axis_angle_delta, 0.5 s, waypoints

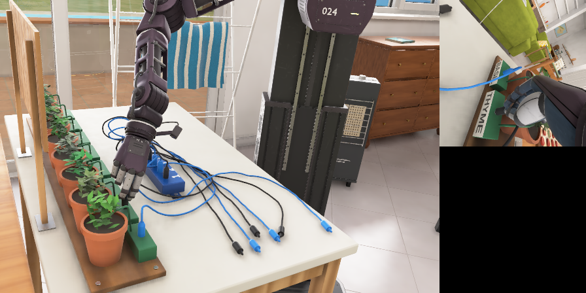R 450 -457 80, 6 -30 -95, 99 14 1, 0, tips 15 37 102, 20 46 105, 4 48 105, -8 35 48, -18 34 43. Base. Camera 1209 -298 536, -92 3 -40, -1 100 9

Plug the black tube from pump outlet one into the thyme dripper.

position: -0.7 0.0 -1.0; rotation: 0.36 0.93 0.03 0.9; thumb: 0.0 1.0 -0.4; index: -0.2 -0.9 -0.4; middle: 0.1 -0.8 -0.3; ring: -0.1 0.1 -0.1; little: 0.0 0.1 -0.1
base: 0.0 0.0 0.0
